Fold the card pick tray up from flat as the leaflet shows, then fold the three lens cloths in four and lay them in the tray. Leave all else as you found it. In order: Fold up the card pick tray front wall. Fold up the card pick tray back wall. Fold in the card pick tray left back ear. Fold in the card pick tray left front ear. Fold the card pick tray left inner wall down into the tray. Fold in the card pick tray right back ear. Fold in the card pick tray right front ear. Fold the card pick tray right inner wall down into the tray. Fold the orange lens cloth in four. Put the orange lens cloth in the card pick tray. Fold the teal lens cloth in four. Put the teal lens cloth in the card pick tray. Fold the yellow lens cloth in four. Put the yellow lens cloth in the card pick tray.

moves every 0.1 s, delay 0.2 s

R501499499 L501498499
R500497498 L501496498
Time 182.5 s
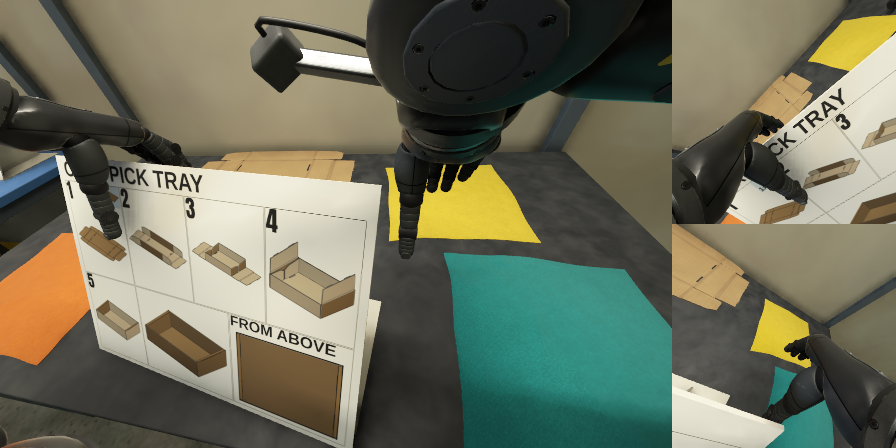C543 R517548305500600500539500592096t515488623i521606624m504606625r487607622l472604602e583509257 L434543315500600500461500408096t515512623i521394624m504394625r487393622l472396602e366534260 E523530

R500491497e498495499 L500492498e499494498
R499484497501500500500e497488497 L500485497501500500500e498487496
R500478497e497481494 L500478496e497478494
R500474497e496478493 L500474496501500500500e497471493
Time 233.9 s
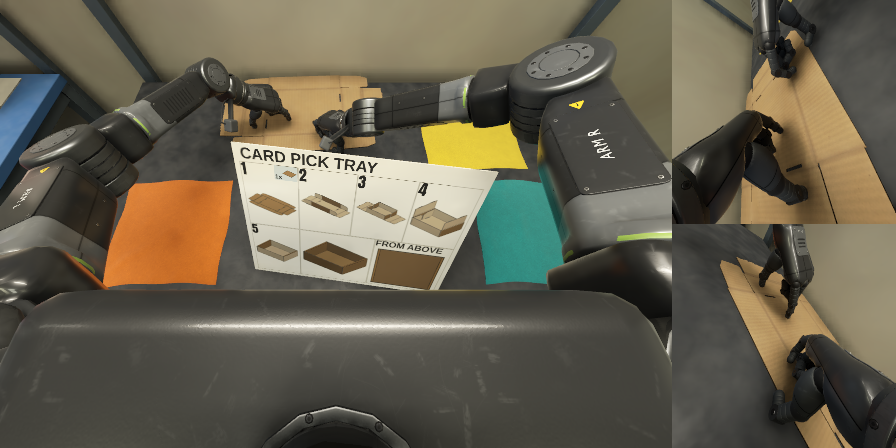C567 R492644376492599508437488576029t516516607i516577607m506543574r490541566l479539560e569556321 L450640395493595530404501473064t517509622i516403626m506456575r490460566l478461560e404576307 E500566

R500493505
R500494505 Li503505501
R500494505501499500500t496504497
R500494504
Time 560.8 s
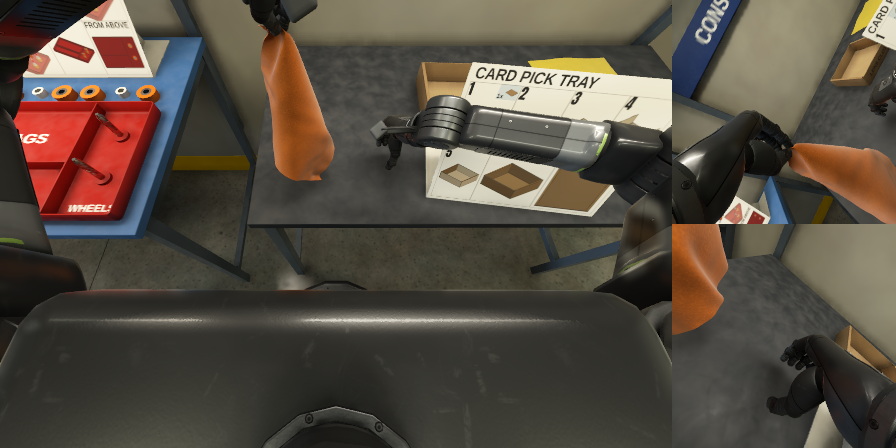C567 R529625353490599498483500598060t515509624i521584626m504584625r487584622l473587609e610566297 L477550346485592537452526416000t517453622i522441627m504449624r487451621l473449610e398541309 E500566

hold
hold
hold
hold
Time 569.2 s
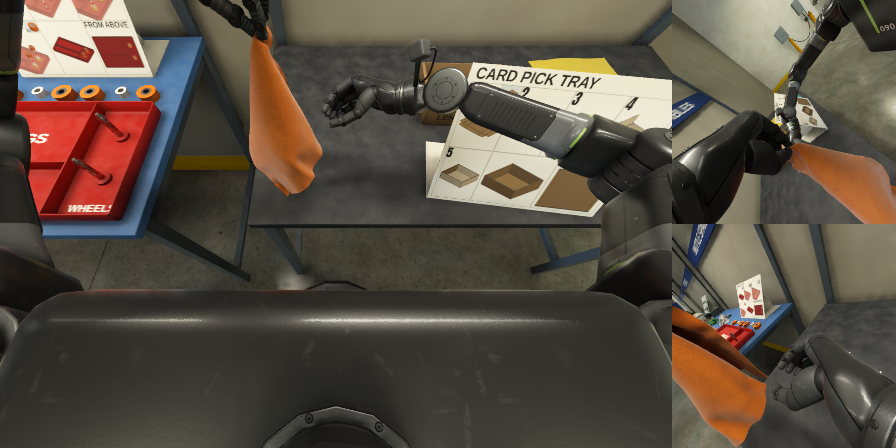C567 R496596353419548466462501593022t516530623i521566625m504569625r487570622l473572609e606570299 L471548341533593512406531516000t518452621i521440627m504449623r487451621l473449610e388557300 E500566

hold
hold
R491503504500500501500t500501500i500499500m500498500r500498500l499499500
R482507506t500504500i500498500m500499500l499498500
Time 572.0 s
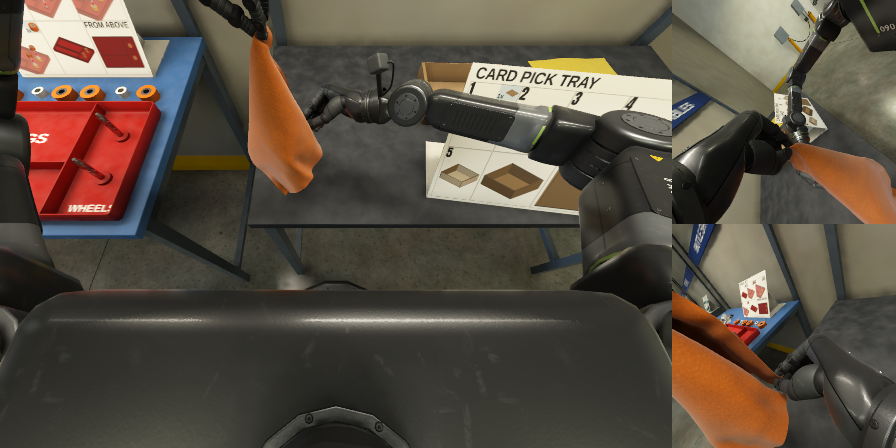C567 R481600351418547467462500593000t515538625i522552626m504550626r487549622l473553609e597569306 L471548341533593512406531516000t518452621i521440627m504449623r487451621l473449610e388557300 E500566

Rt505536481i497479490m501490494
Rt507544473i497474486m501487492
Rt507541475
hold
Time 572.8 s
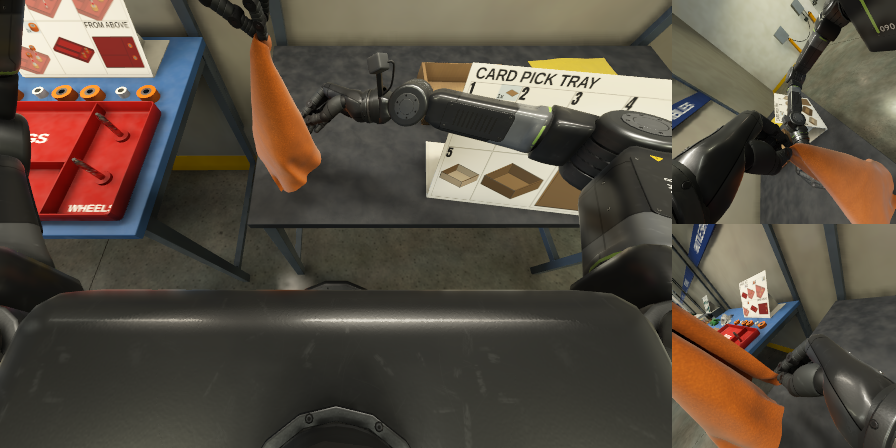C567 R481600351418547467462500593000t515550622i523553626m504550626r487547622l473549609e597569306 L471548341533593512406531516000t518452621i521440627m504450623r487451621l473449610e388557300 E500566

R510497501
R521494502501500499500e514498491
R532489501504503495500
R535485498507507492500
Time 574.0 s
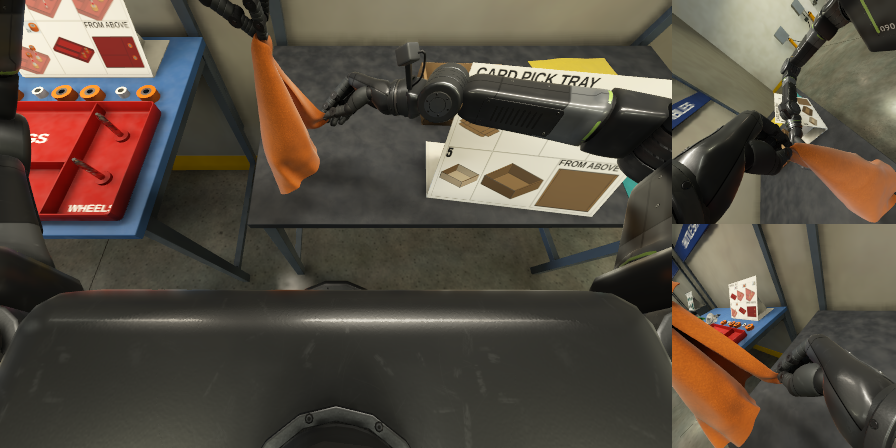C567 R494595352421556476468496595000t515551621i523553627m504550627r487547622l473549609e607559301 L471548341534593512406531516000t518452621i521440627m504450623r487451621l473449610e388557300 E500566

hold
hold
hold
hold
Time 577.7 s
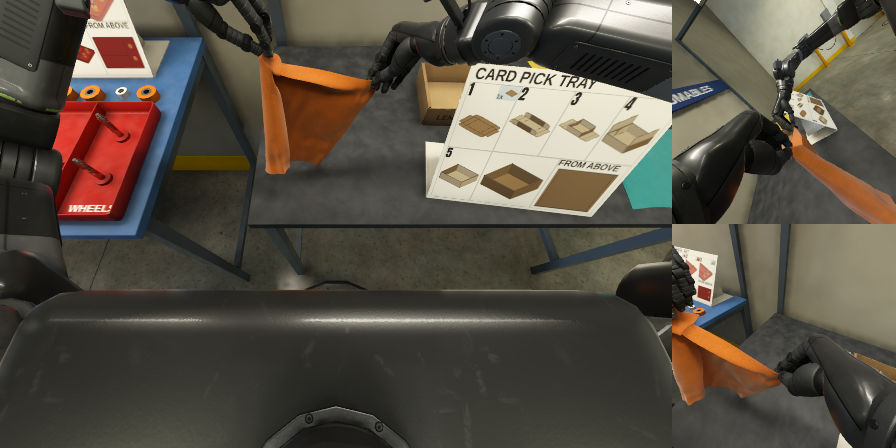C567 R517579357449586497485495599000t515551621i523554627m504551627r487547622l473549609e615539295 L468562352547588505412547502000t518452621i521440627m504449623r487451621l473449610e388568297 E500566

R499476500503504489500e487476507 L497511509497498496500
R499484500502503493500 L498507506498498497500
L499502502499499499500
hold
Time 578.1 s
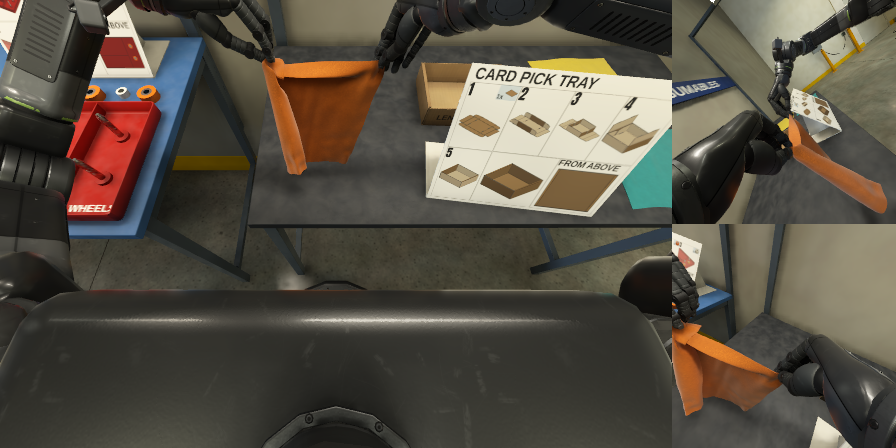C567 R518570357462593504490492599000t515551621i523554627m504551627r487547622l473549609e611531297 L467567357552586502415552498000t518452621i522440627m504449624r487451621l473449610e389572297 E500566

hold
hold
hold
R500498499
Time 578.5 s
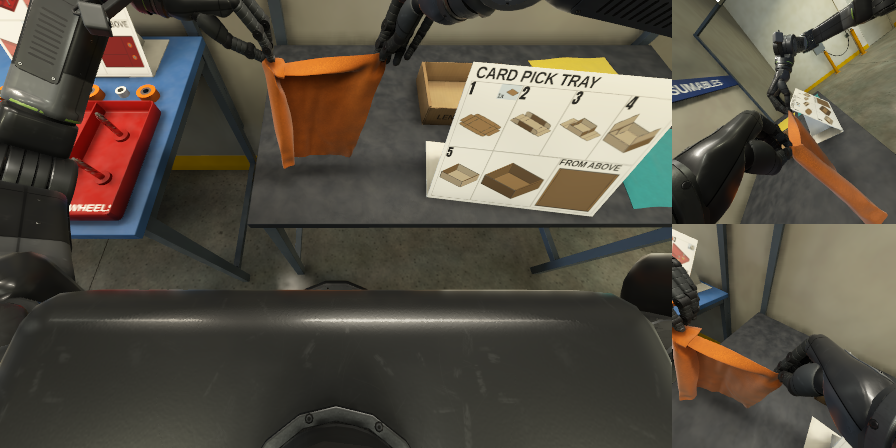C567 R518568358465594505492491599000t515551621i523554627m504551627r487547622l473549609e610529297 L467568357553585502415553496000t518452621i522440627m504449624r487451621l473449610e389572297 E500566

hold
hold
hold
hold
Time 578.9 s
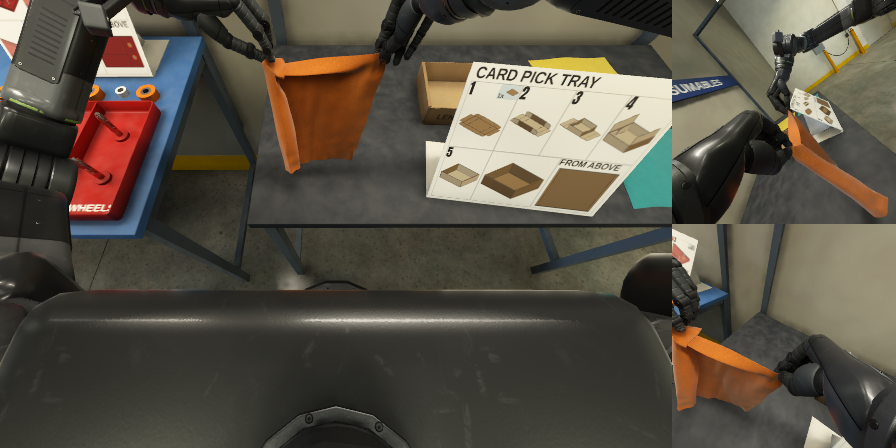C567 R518568358465593505491491599000t515551621i523554627m504551627r487547622l473549609e610529297 L467568357553585502415553496000t518452621i522440627m504449624r487451621l473449610e389572297 E500566

hold
hold
hold
hold
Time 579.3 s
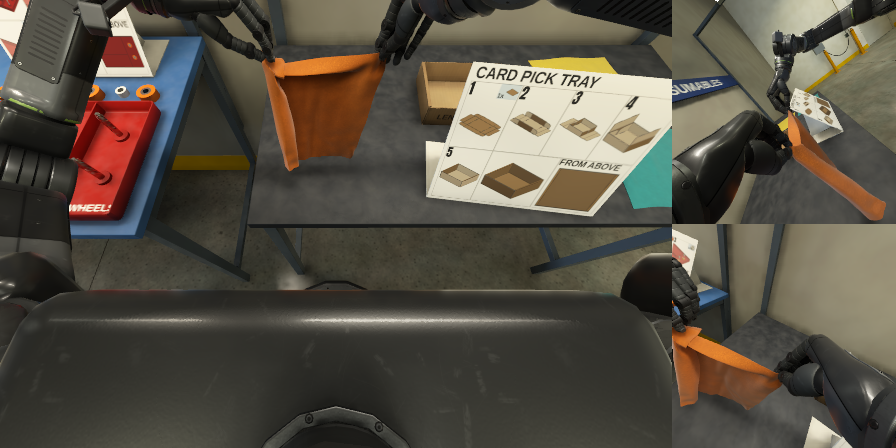C567 R518568358465593505491491599000t515551621i523554627m504551627r487547622l473549609e610529297 L467568357553585502415553497000t518452621i522440627m504449624r487451621l473449610e389572297 E500566

hold
hold
hold
hold
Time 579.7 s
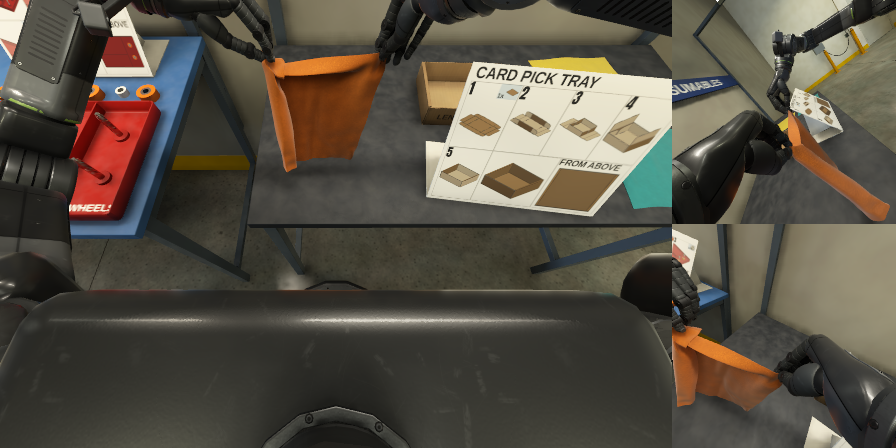C567 R518568358465593505491491599000t515551621i523554627m504551627r487547622l473549609e610529297 L467568357553585502415553496000t518452621i522440627m504449624r487451621l473449610e389572297 E500566

hold
hold
hold
hold
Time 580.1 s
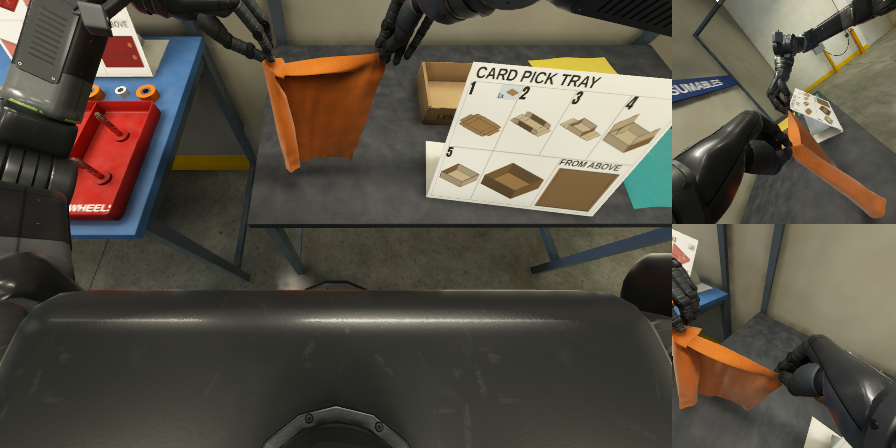C567 R518568358465593505491491599000t515551621i523554627m504551627r487547622l473549609e610529297 L467568357553585502415553496000t518452621i522440627m504449624r487451621l473449610e389572297 E500566

hold
hold
hold
hold
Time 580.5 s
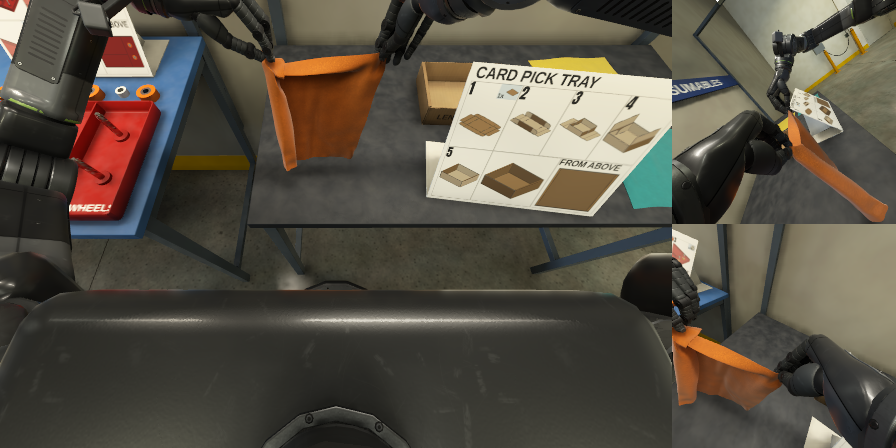C567 R518568358465593505491491599000t515551621i523554627m504551627r487547622l473549609e610529297 L467568357553585502415553496000t518452621i522440627m504449624r487451621l473449610e389572297 E500566

hold
hold
hold
hold
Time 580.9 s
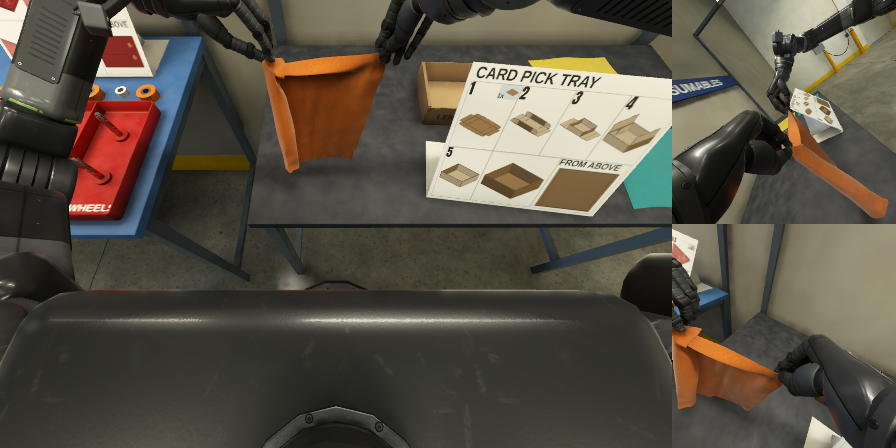C567 R518568358465593505491491599000t515551621i523554627m504551627r487547622l473549609e610529297 L467568357553585502415553496000t518452621i522440627m504449624r487451621l473449610e389572297 E500566

hold
hold
hold
hold
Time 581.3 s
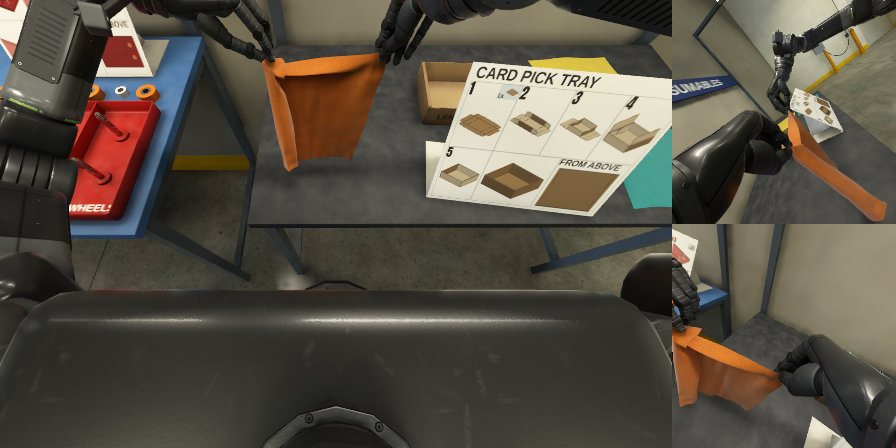C567 R518568358465593505491491599000t515551621i523554627m504551627r487547622l473549609e610529297 L467568357553585502415553496000t518452621i522440627m504449624r487451621l473449610e389572297 E500566

hold
hold
hold
hold
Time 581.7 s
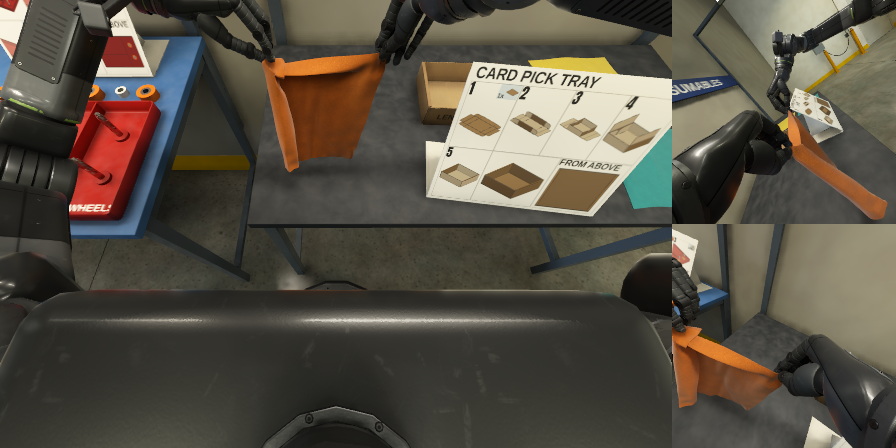C567 R518568358465593505491491599000t515551621i523554627m504551627r487547622l473549609e610529297 L467568357553585502415553496000t518452621i522440627m504449624r487451621l473449610e389572297 E500566

hold
R496493497501500497500 L497509498499499500500
R492487496503501495500 L495519496498498500500e493506490
R488482495504501494500 L495525496497497499500
R487483495505501494500 L497524496497497499500
R488483495505501494500 L501524496497497499500
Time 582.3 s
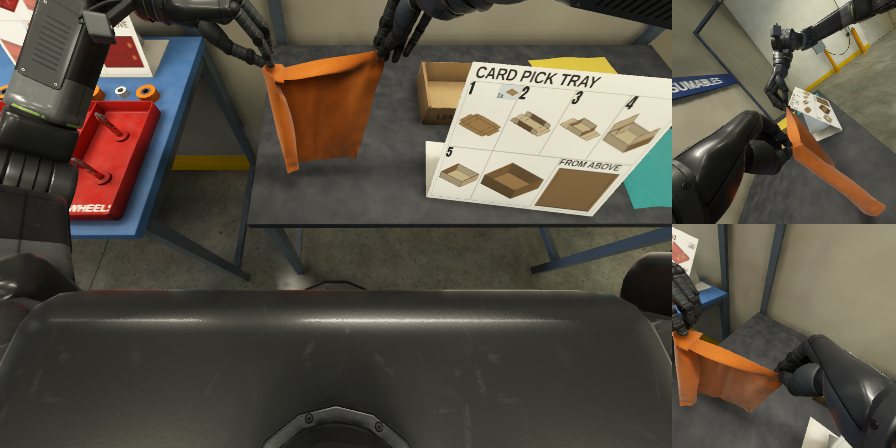C567 R517566357468594507492490599000t515552621i523554627m504551627r487547622l473549609e608527298 L466571357553585501415553495000t518452621i522440627m504449624r487451621l473449610e388574295 E500566

R489483495504501494500 L505523496497497500500
R489482495504501494500 L510521496497497500500
R489482496504501494500 L512519496497497500500
R489482496505501494500 L515518496497497500500
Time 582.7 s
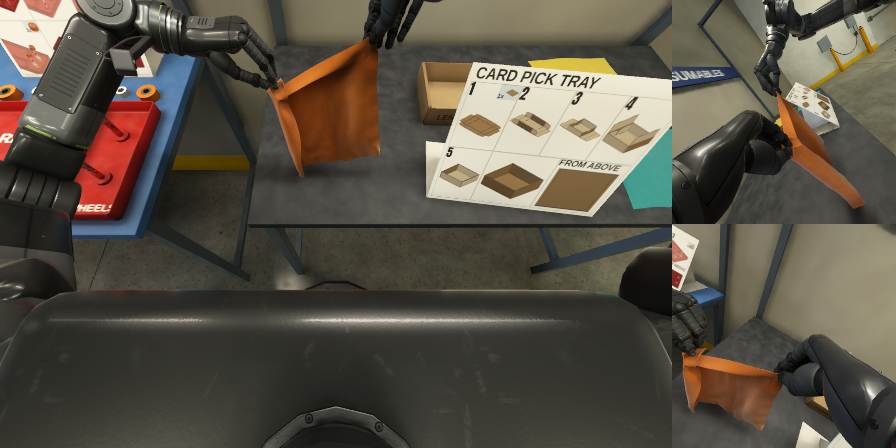C567 R513560356475596513492485599000t515552621i523554627m504551627r487547622l473549609e603522301 L466581356554584500416553489000t518452621i522440627m504449624r487451621l473449610e387578291 E500566

R488482495504501494500 L517516496497497500500
R489482495504501494500 L519513496497497500500
R489482495504501494500 L521510497497497499500m501508496
R489482495505501494500e482481500 L524508497497497499500e506504504
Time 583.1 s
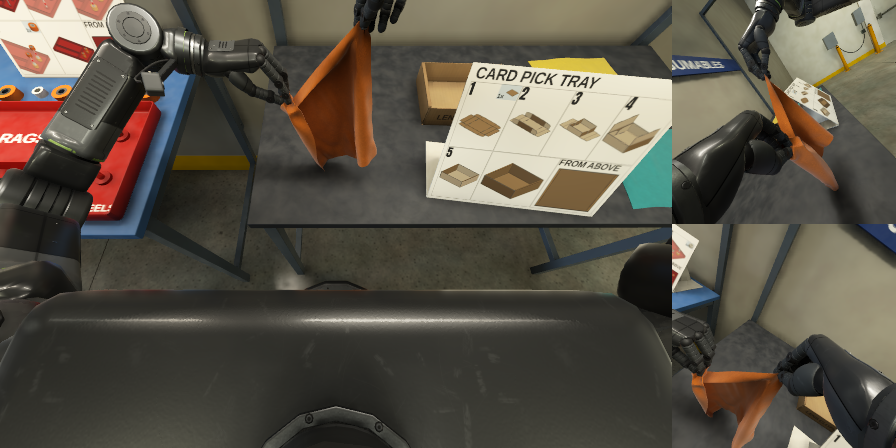C567 R508554355483597518492480598000t515552621i523554627m504551627r487547622l473549609e596516303 L471588355554584498417553484000t518452621i522440627m504449624r487451621l473449610e388582290 E500566

R489482495505501495500 L524506496497498500500t503470481
R493487496 L517504497t501480488i498521491m500502498r500496501l499497500
R498491497501500499500 Lt499502499i499507496m500493500r500492500l499493500
Lt498518502i500496498m500486501r500488500l499485500
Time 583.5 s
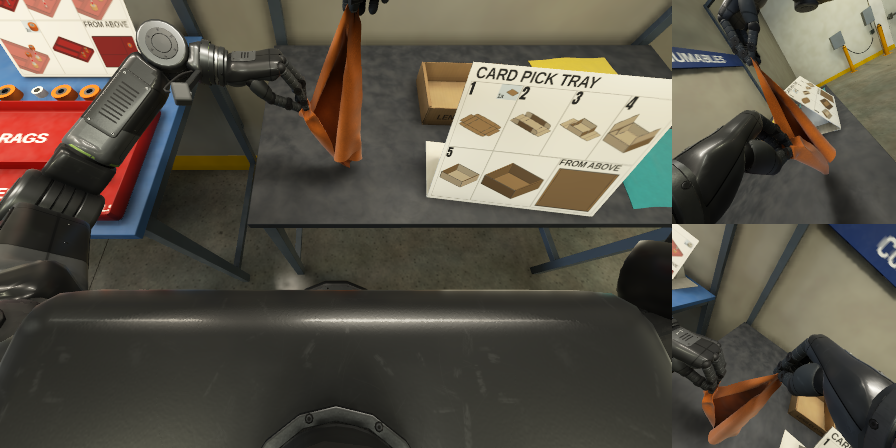C567 R504548354491597524491475597000t515552621i523554627m504551627r487547622l473549609e589509304 L480591354555583497418554479000t518452621i522440627m504449624r487451621l473449610e390583292 E500566

R502495499 Lt497521503i500496499m500486502r500491499l500489500
Lt497520503i500494500m501489502r500490500
Lt499508502m500496501l501496500
Lt500501500i500499500m500500501
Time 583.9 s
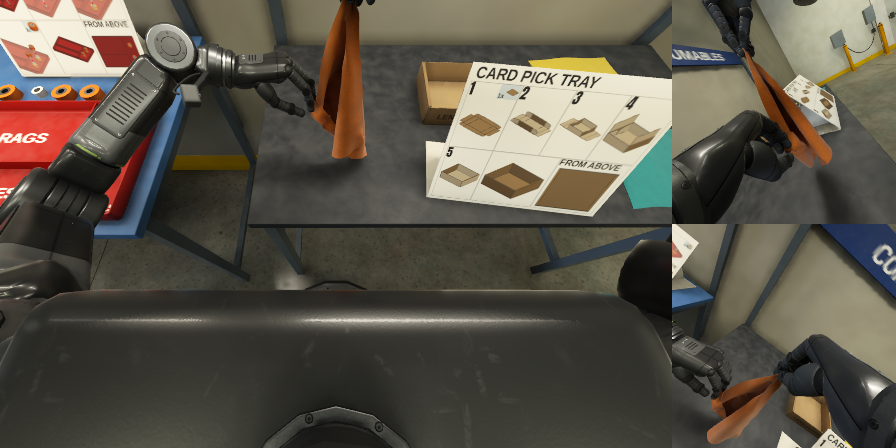C567 R503546353492597525491474596000t515552621i523554627m504551627r487547622l473549609e588508304 L481592353555584497418553478013t516465623i521437625m504437625r487441621l472436610e391584292 E500566

Lt501500500i500498500m500499500r500496500l500495500
Lt500504500i500495500m500496500r500494500l500493500
Lt500505500
hold
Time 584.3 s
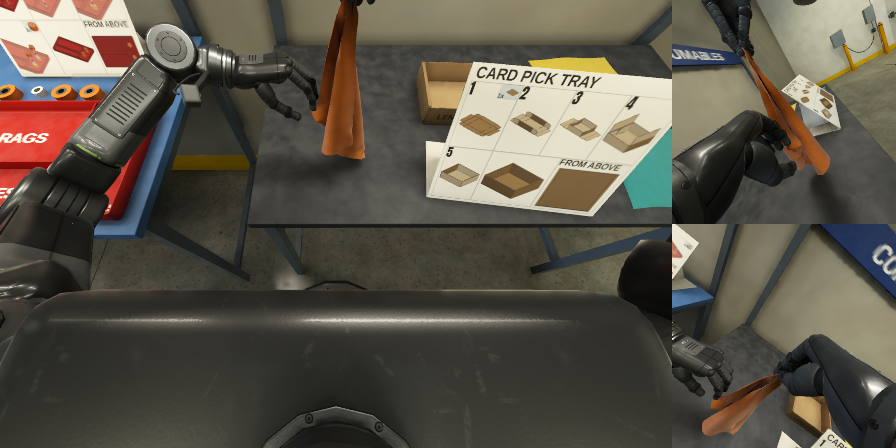C567 R503546353492597525491475596000t515552621i523554627m504551627r487547622l473549609e588508304 L482592353555584497418553478024t515473624i521434625m504433626r487434622l473432610e391584292 E500566

hold
hold
L500499499499499500500t500501500i500499500m500499499r500499500l500499500
L494499498494496500500
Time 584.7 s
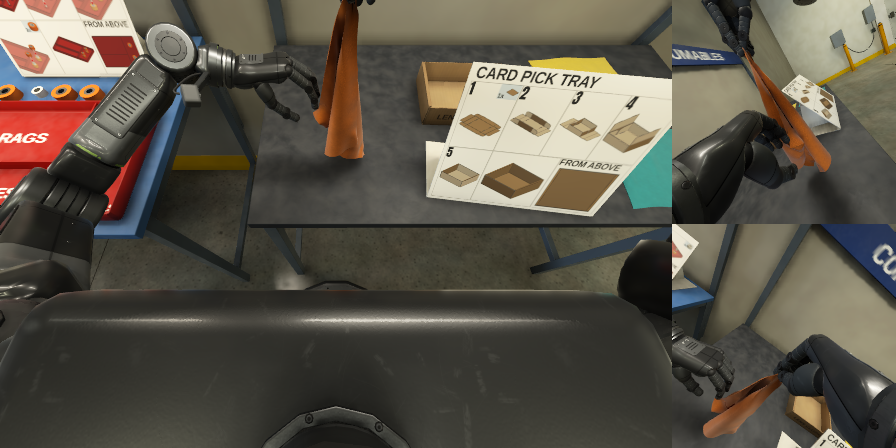C567 R503546353492597525491475596000t515552621i523554627m504551627r487547622l473549609e588508304 L482592353555584497418553478033t515478624i521429625m504429626r487429622l473426610e391584292 E500566

L487500497488493500500r500499500
L483500496485492500500m500499500
L482501496484491500500
L482501496483491500500
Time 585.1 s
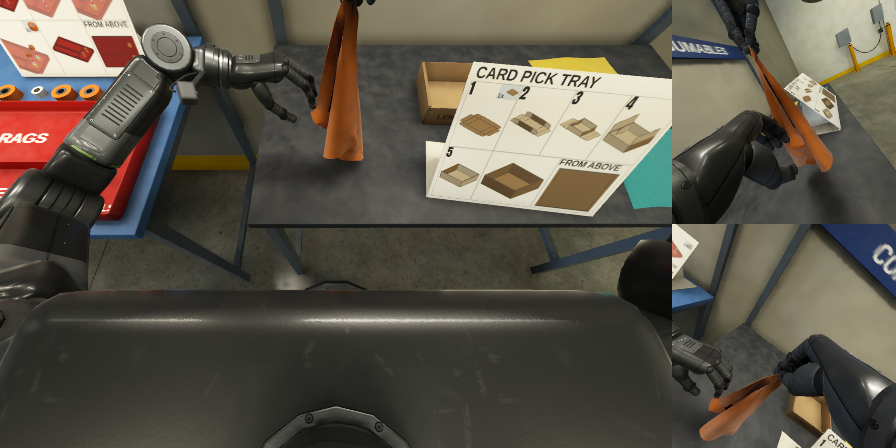C567 R503546353492597525491475596000t515552621i523554627m504551627r487547622l473549609e588508304 L479592353555583493419551471035t515478624i521428625m504428625r487428622l472426610e389583291 E500566

L482501496483491500500
L482501496483491500500
L483501496484491500500
L486502497485491499500
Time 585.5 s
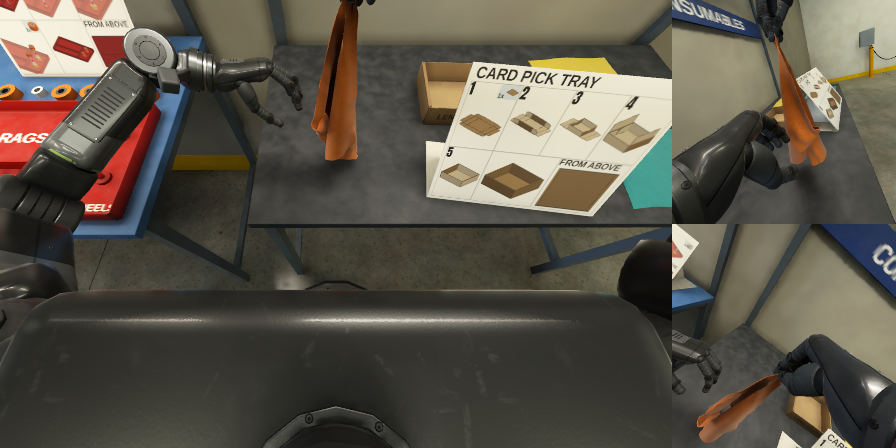C567 R503546353492597525491475596000t515552621i523554627m504551627r487547622l473549609e588508304 L472592351557580482424543451035t515478624i521428625m504428625r487427622l472426610e385581287 E500566

L489503497486490497500
L491504497487490496500
L491504496487489496500e490495488
L492503496487489496500
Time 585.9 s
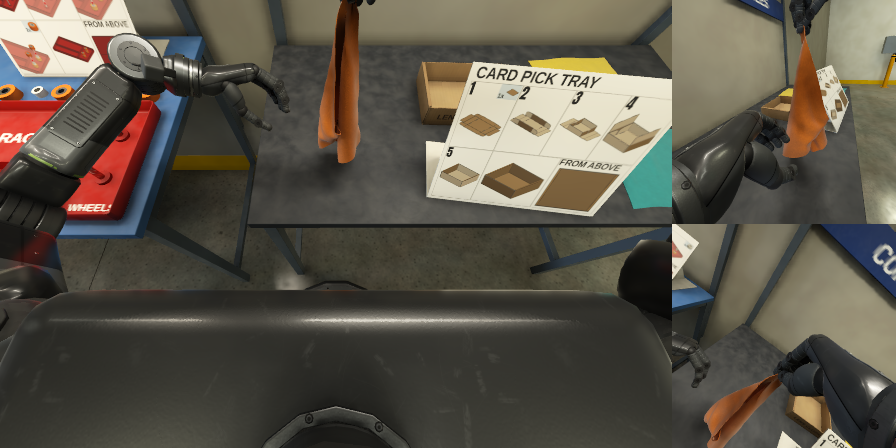C567 R503546353492597525491475596000t515552621i523554627m504551627r487547622l473549609e588508304 L467593350561574473432532434035t515478624i521428625m504428625r487427622l472426610e381579283 E500566

L492504497487489496500
L492505497487489496500
L491505497487489496500
L491504496487490496500
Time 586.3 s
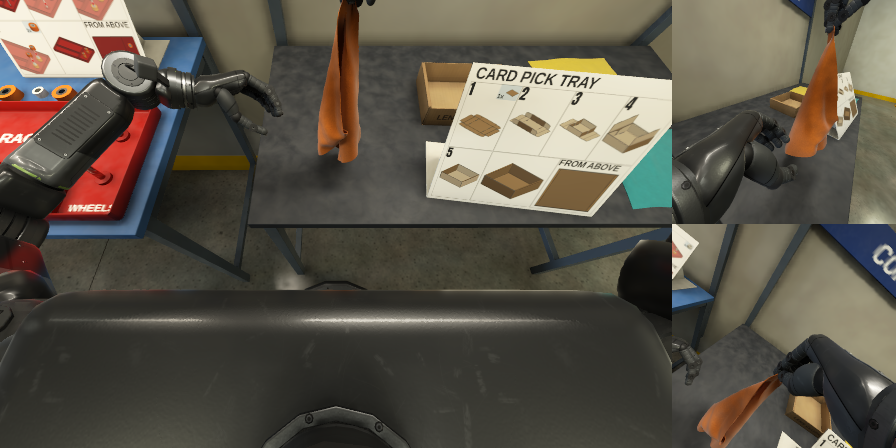C567 R503546353492597525491475596000t515552621i523554627m504551627r487547622l473549609e588508304 L463595349569565470444523420035t515478624i521428625m504428625r487427622l472426610e377578278 E500566

L491504496486490496500
L492504496486489496500
L492504496488490497500
L495502497492493498500
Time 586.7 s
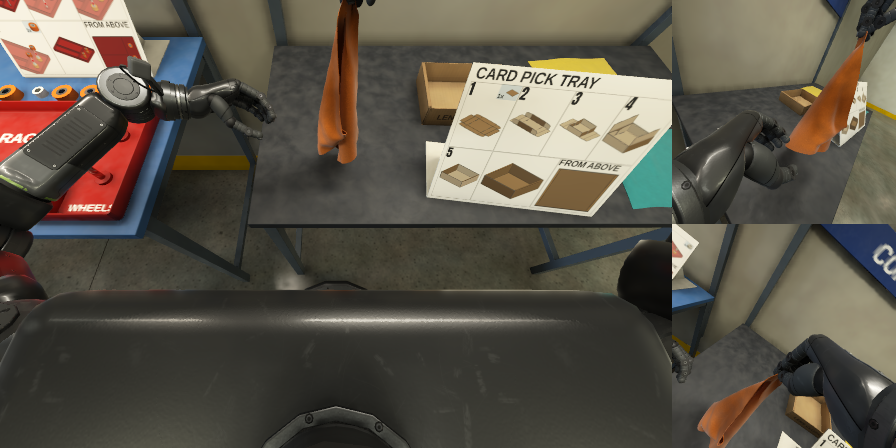C567 R503546353492597525491475596000t515552621i523554627m504551627r487547622l473549609e588508304 L460597348577556469457510410035t515478624i521428625m504428625r487427622l472426610e374577274 E500566

hold
L501499499
hold
hold
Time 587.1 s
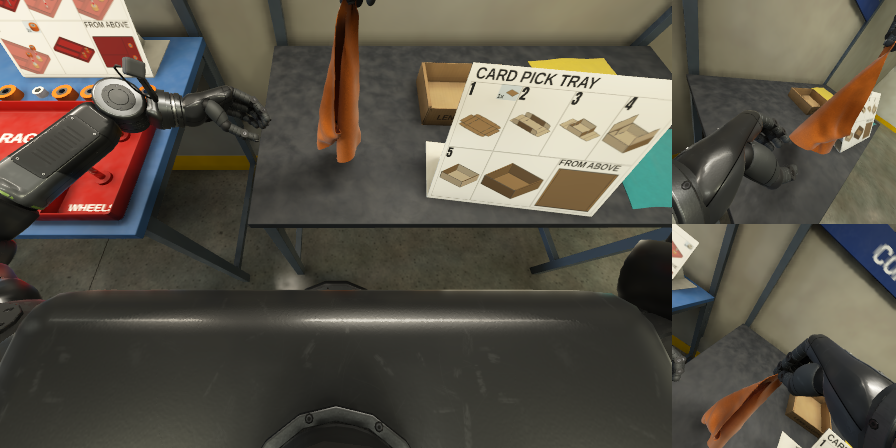C567 R503546353492597525491475596000t515552621i523554627m504551627r487547622l473549609e588508304 L458598348582550471466500406035t515478624i521428625m504428625r487427622l472426610e372575271 E500566

L501499499
hold
L502499499
hold
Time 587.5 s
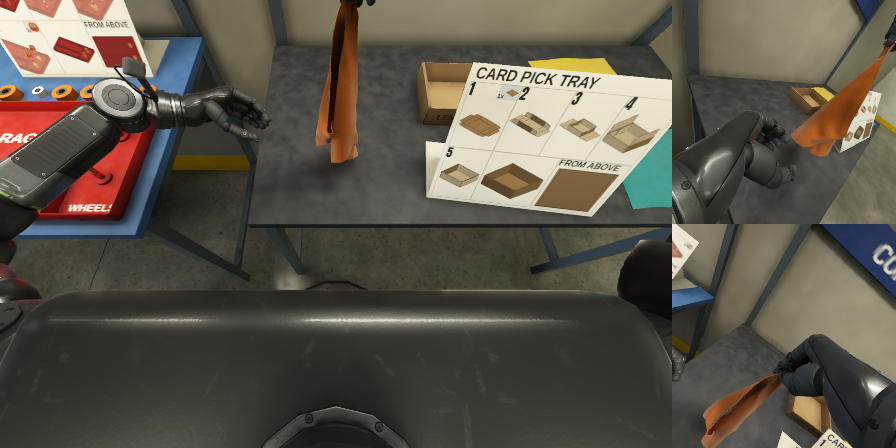C567 R503546353492597525491475596000t515552621i523554627m504551627r487547622l473549609e588508304 L458598348582550471466500406035t515478624i521428625m504428625r487427622l472426610e372575270 E500566

hold
L502499499
hold
hold
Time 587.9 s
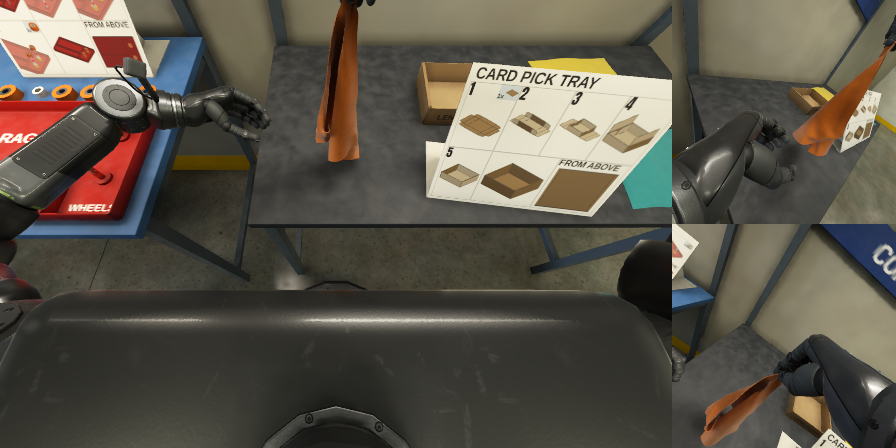C567 R503546353492597525491475596000t515552621i523554627m504551627r487547622l473549609e588508304 L458598348582550471466500406035t515478624i521428625m504428625r487427622l472426610e372575271 E500566

hold
R502499499501501500500 L502498498500499500500t500499500r500501500
R501499500501506500500 L505493495500492501500i500501500r500503500l500503500
R501499500501511501500 L509488492500485501500t501489498i500505499m500502500
R501499500500513502500 L512484489500481501500t500498500i500502500l500501500
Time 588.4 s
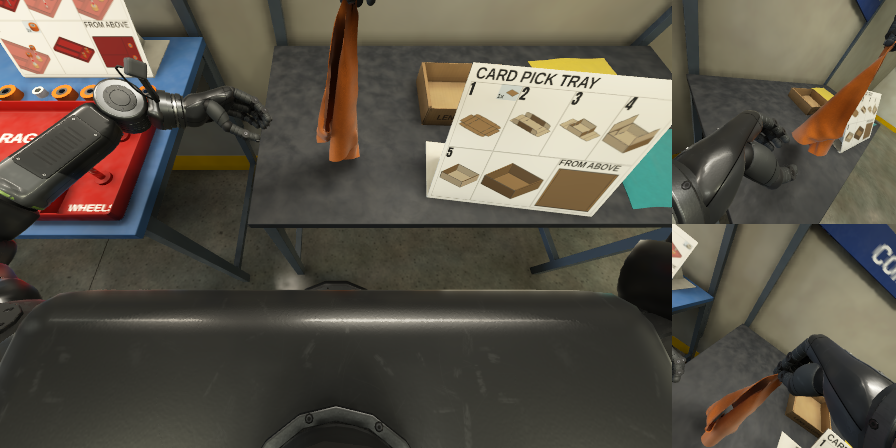C567 R503546354493596525492474596000t515552621i523554627m504551627r487547622l473549609e588508304 L458598347582550472467500405035t515478624i521428625m504428625r487428622l472426610e372575270 E500566

R501499499501513502500 L513484488500481500500t501494499i500503500l500501500
R501499499501512501500 L512485489500483500500t500504501i500499500
R501499500501512501500 L512486490500485499500m500501500
R501499501500511501500 L511487491500486499500i500499500
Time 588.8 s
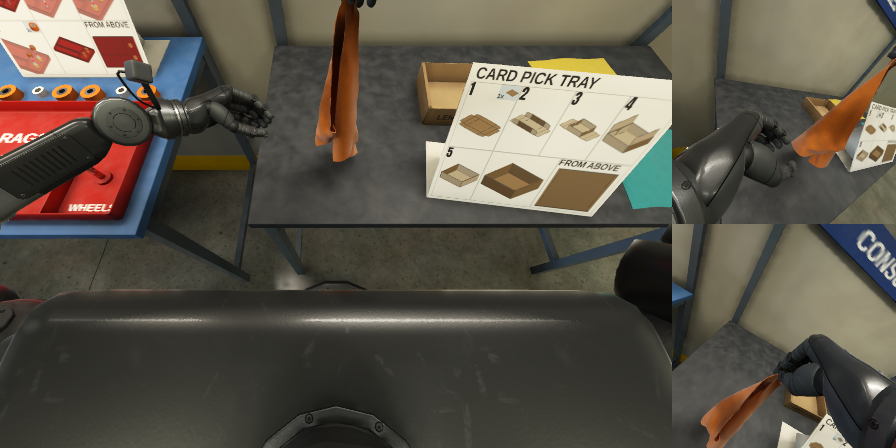C567 R503546354495596527508473596000t515552621i523554627m504551627r487547622l473549609e584506305 L462593345586551492491500400027t515472624i521431625m504430625r487430622l472428610e368567266 E500566

R501500501500512501500 L512487491500485500500
R501500500501513501500 L513485491500482500500
R501500500501514501500e482494502 L514484492501480500500
R501499501501515502500 L514485495501479499500
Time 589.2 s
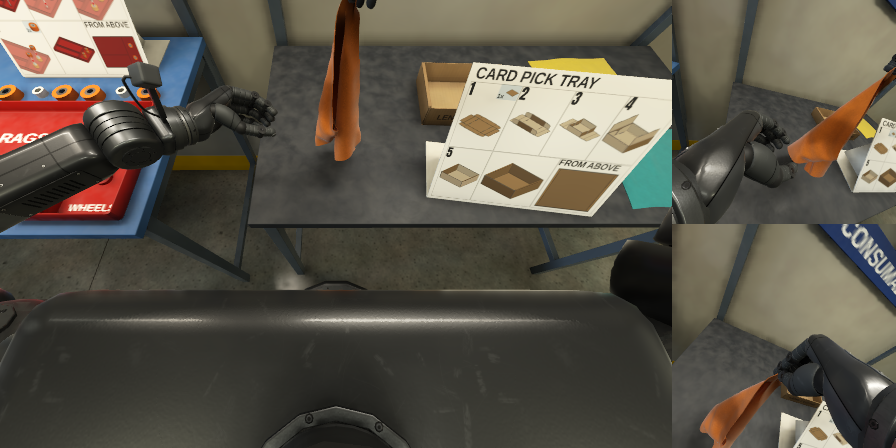C567 R503546355498596528523473594000t515552621i523554627m504551627r487547622l473549609e578504306 L467588342586551508510500400030t515476624i521430625m504430625r487430622l472429610e367566264 E500566

R501499501501515502500 L514486497501479498500
R501500501500515502500 L514487499501480498500
R501501501500515501500 L512490499501484499500
R500500501500515501500e479493499 L508494500500490500500
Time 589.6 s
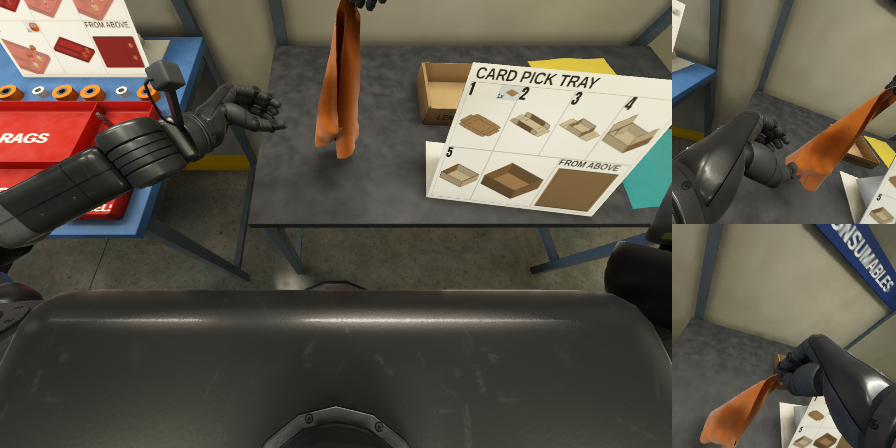C567 R504546355501596529542473587000t515552621i523554627m504551627r487547622l473549609e572503307 L471583341581549532536500407030t515476624i521431625m504430625r487430622l472429610e372576268 E500566

R500500500501511501500
hold
R501499499
hold
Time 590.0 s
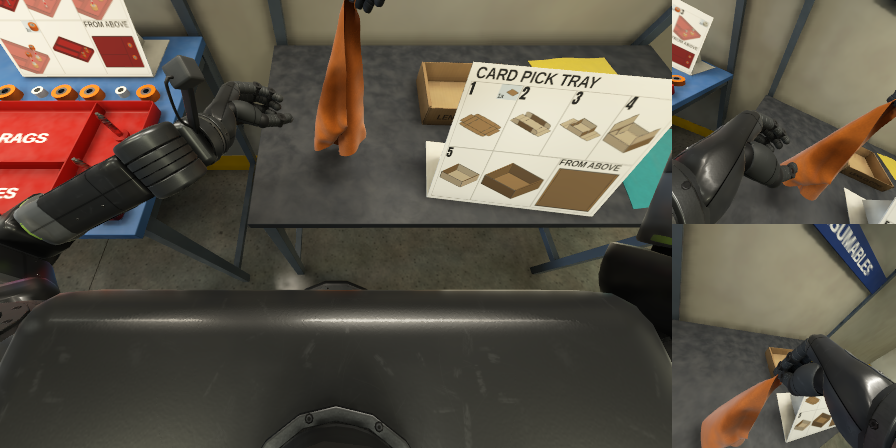C567 R503547356505596529556473578000t515552621i523554627m504551627r487547622l473549609e565501307 L473581341577549541547500412030t515476624i521431625m504430625r487430622l472429610e378584274 E500566

hold
hold
hold
hold
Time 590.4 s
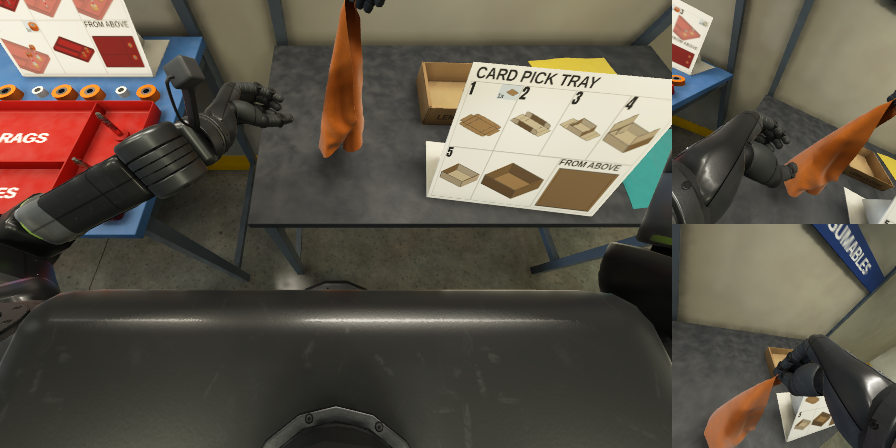C567 R503547356505596529557473578000t515552621i523554627m504551627r487547622l473549609e564501307 L473581341577549541547500412030t515476624i521431625m504430625r487430622l472429610e379584275 E500566

hold
hold
hold
hold
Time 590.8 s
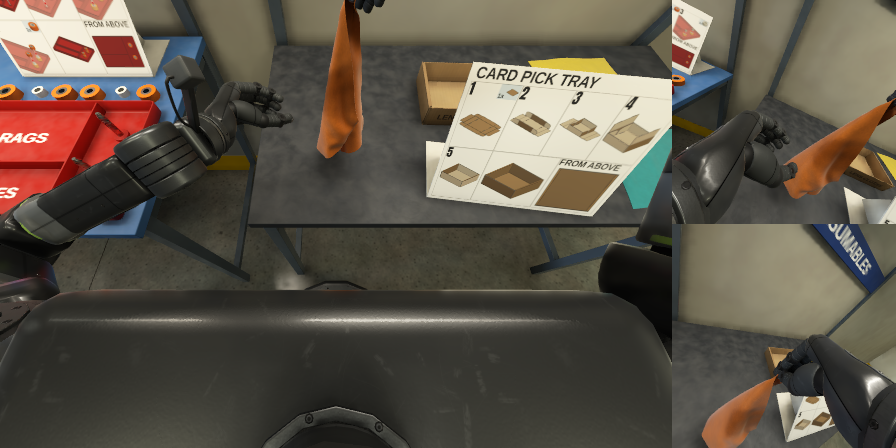C567 R503547356505596529556473578000t515552621i523554627m504551627r487547622l473549609e564501307 L473581341577549541547500412030t515476624i521431625m504430625r487430622l472429610e379584274 E500566

hold
hold
hold
hold
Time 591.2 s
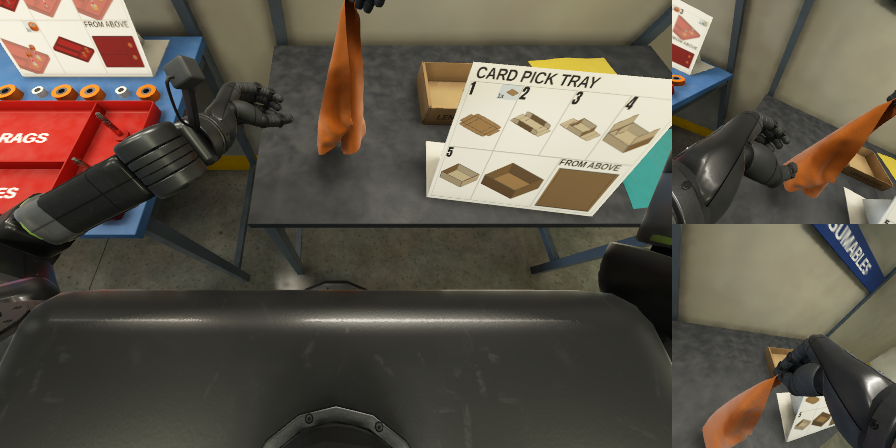C567 R503547356505596529556473578000t515552621i523554627m504551627r487547622l473549609e564501307 L473581341577549541547500412030t515476624i521431625m504430625r487430622l472429610e379584274 E500566

hold
hold
hold
hold
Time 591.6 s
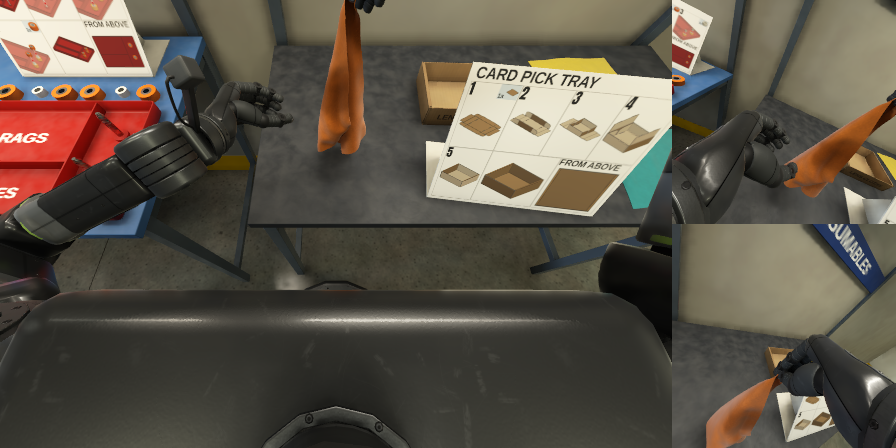C567 R503547356505596529556473578000t515552621i523554627m504551627r487547622l473549609e564501307 L473581341577549541547500412030t515476624i521431625m504430625r487430622l472429610e379584274 E500566

hold
hold
hold
hold
